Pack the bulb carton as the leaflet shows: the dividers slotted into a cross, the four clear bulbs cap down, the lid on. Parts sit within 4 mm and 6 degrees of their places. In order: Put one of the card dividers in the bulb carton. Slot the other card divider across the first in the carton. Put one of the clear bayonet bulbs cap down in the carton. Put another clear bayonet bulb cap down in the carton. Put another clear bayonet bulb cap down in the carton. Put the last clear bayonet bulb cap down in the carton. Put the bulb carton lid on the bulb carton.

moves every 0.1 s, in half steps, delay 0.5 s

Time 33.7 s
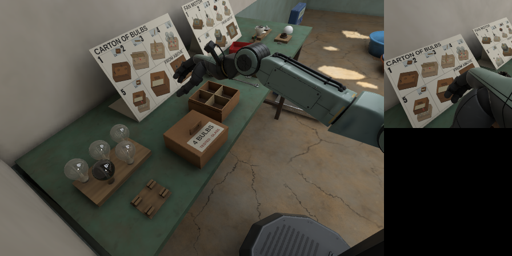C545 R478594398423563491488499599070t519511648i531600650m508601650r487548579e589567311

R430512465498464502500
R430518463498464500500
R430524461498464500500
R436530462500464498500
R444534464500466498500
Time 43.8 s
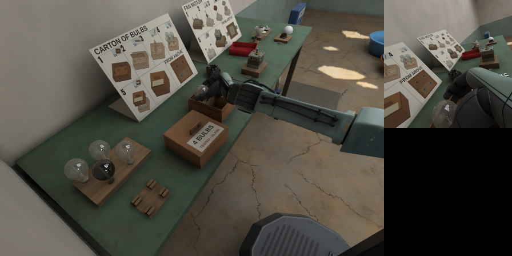C545 R500613414428558539545497589065t519514649i531597650m509597650r487550570e592567308

R454444463500472500500t500499500
R443456450500466502500
R438466444500464502500
R438472442498464502500
R442480440498464500500
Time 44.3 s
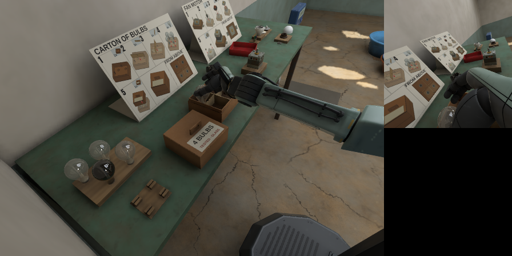C545 R498605413427558536542497591068t519513649i531600650m509600650r487548579e593567307

R446486440500462500500
R446492438498462502500
R448496438498462502500
R450502441498464500500
R450506441498464500500
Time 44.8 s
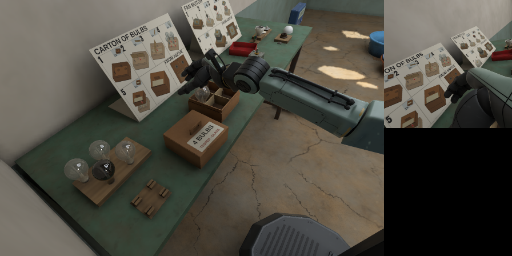C545 R482594398419557512513497599069t519512649i531600650m509600650r487548579e594567306

R452512441498462500500
R452516443498462500500
R454522445498464500500
R453526447498464498500
R453532449498464498500
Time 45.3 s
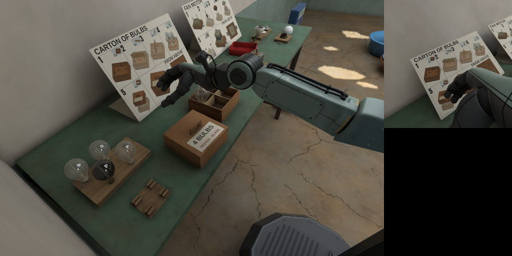C545 R467591380420557484479498598069t519512649i531600650m509600650r487548579e591567309

R457538453498466500500
R466538468498472500500
R477532480500480500500
R491518491500490500500
R500508498
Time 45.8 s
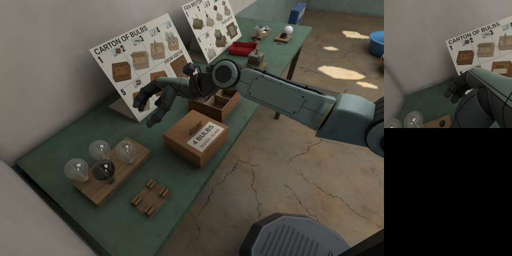C545 R454596363431558457446499584069t519512649i531600650m509600650r487548579e583567315

hold
hold
hold
hold
R500502500
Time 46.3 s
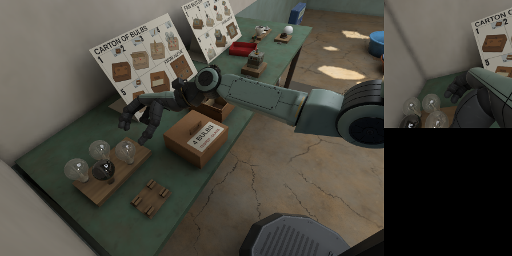C545 R447604355442557442429499570069t519512649i531600650m509600650r487548579e574565321

hold
hold
R489514489
R477526478
R476530476
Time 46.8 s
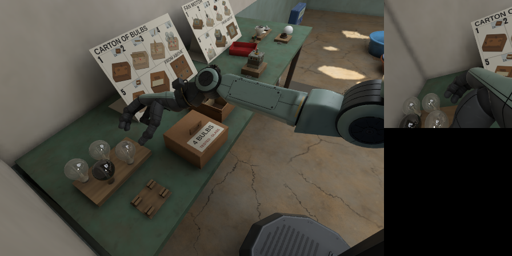C545 R447605355442557442429500570069t519512649i531600650m509600650r487548579e574565321

R477528478500500498500
R481522481
R485518485
R493512491
hold
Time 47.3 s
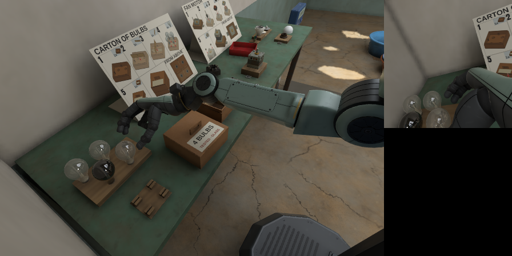C545 R444608352442557441429500570069t519512649i531600650m509600650r487548579e572565321

hold
Rt500501500i500498500m500498500
Rt500505500i500495500m500495500
Rm500495500
Ri500495500m500495500
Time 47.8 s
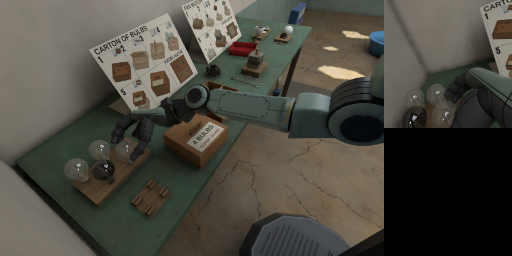C545 R440613348443557441428500570069t519512649i531600650m509600650r487548579e569564321

Rt500504500i500495500m500495500
Rt500504500i500495500m500495500
Rt500504500i500495500m500495500
Rt500499500i500495500m500500499
Ri500495500
Rt500503500i500499500m500498500
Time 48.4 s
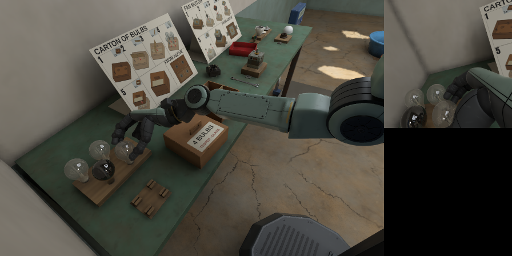C545 R440614348443558441429500570060t520516649i531595650m508595650r487548579e569564321

Rt501509499i499499500m500495500r500500499
Rt501515498i499497499m499493499r500500496
Rt501515498i499495499m499493498
Ri499493499m500491498r500500496
R500498500r500500497
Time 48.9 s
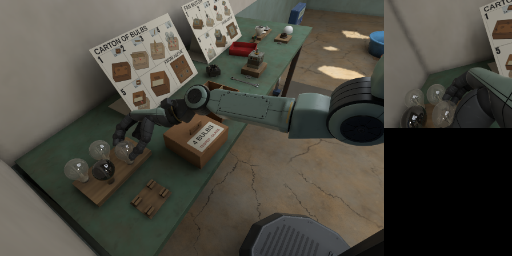C545 R440614348443558441429500570055t519516649i531588650m509592650r487548579e569564321

R500490500r500500497
R500480500t500514498m500492498r500501497
R500468500i500494499r500501497
R500460500
R500460500r500501497
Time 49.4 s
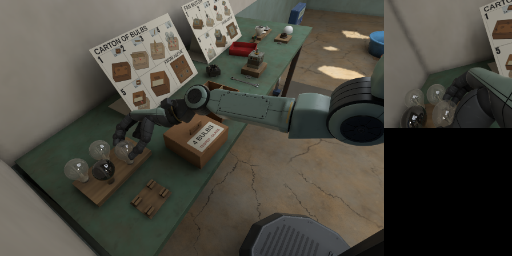C545 R440614348443558441429500570052t520519649i531589650m508591650r487548575e569564321

R500466498
R500480500
Rr500501498
hold
hold
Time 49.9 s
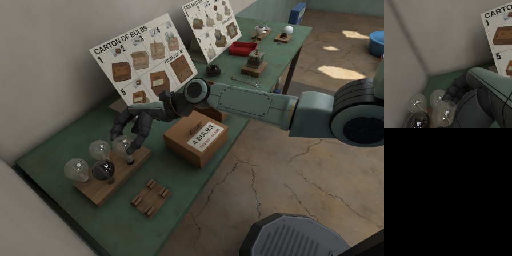C545 R440607348443558442429500570052t519519649i531588650m508591650r487549571e570564320

hold
hold
R500498498
hold
hold
hold
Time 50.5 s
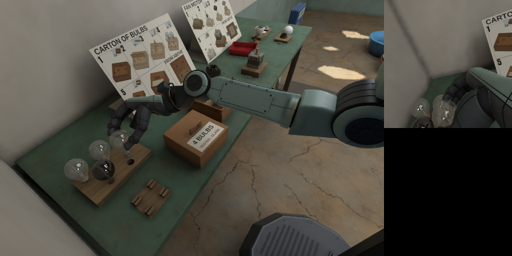C545 R440602348443558441429500570052t519519649i531588650m508591650r487551567e570564320

R507478513500502500500
R516454527500504500500
R527444546500508500500
R538444561500510500500
R543446569500510500500
R547454573500512500500
R551460576500512500500
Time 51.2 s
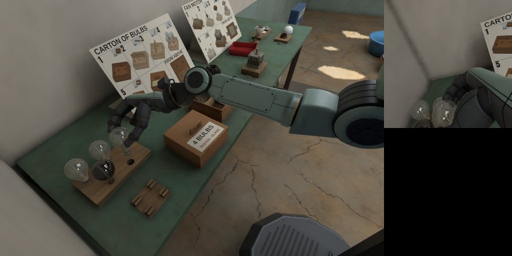C545 R441599350442558442429500571052t519519649i531588650m508591650r487551567e571564320

R553464576500510500500
R557470578500510500500
R561476578500512500500
R563482576500512500500
R563486574500512500500
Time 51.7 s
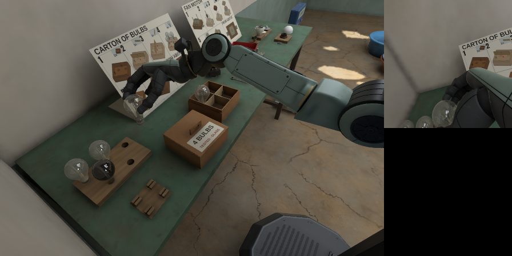C545 R452584368436558449437500578052t519519649i531588650m508591650r487551567e576565321

R565490573500512500500
R567496573500512500500
R569504573500512500500
R569510571500510500500
R570516569502510498500
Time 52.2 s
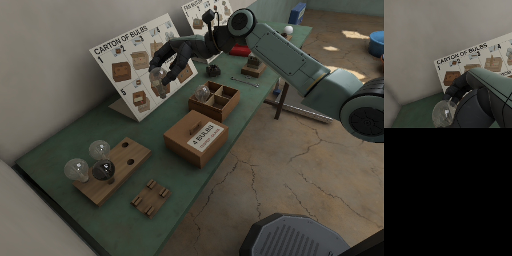C545 R469577390431557456447500585052t519519649i531588650m508591650r487551567e579565324

R568524567502512498500
R566536565500512500500
R564544560500512500500
R558554556500510498500
R551562547500510498500
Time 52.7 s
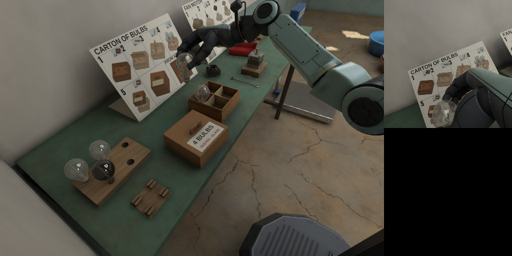C545 R489578410426557464456500590052t519519649i531588650m508591650r487551567e582565327

R532558530500508500500
R513548511
R504528502502502498500
hold
hold
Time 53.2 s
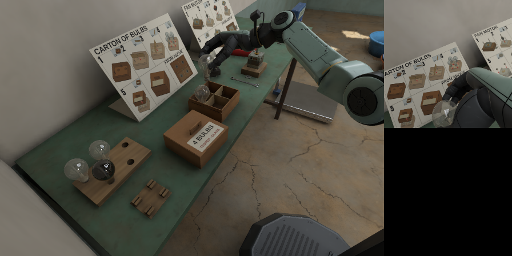C545 R506590427423557472466500594052t519519649i531588650m508591650r487551567e585564332

hold
R498518500500502500500
R498536498
R500542498
R502540500
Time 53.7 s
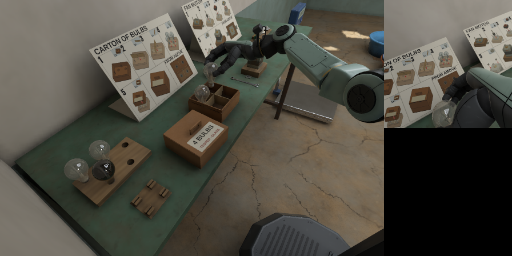C545 R509598430422558474468499595052t519519649i531588650m508591650r487551567e586564333

R502532500
R500522500
R500516500
R500514500
hold
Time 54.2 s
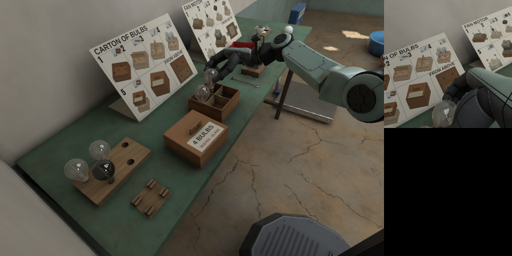C545 R509606430422557475469499595052t519519649i531588650m508591650r487551567e586564333

R500502500
hold
hold
R500506500
R500510500
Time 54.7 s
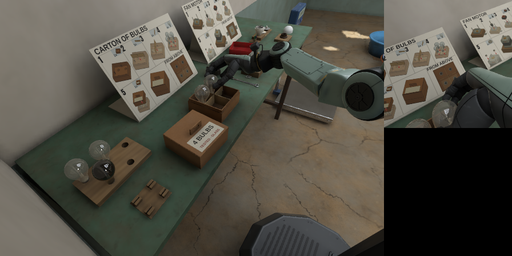C545 R509611430422557475469499595052t519519649i531588650m508591650r487551567e585564335

R500510500
R500506500t501511499i499495499m500494498r500501500
Rt500504500i500498500m500498500r500501500
R500498500t500499500i500501500m500501500r500499500
Rr500499500
Ri500501500m500501500
